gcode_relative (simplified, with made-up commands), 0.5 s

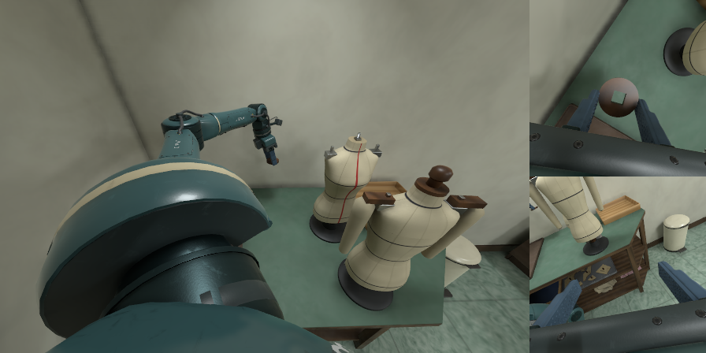R 320 -315 977, 57 71 -42, 75 -66 -9, 110. L 424 649 969, 25 -9 -96, -9 -99 7, 52. Base. Head 61 37. Camera 72 76 1375, 39 70 -60, 87 -49 0

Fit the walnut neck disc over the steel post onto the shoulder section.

T2 G91 G1 X61.5 Y-60.0 Z76.3 A1.1 B-0.4 C-8.5 S41.9
